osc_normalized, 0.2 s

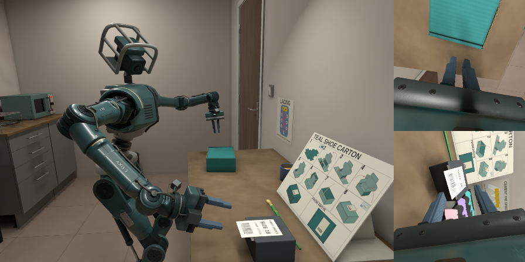R 431 -596 127, 90 23 -37, 37 2 93, 57. L 472 253 178, 11 -1 -99, -99 8 -11, 14. Base. Camera 381 -1208 507, -2 98 -22, 100 1 -3

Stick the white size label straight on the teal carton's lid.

[0.000, 0.000, 0.000, 0.000, 0.000, 0.000, -0.03, 0.000, 0.000, 0.000, 0.000, 0.000, 0.000, 0.75, 0.000, 0.000, 0.000]
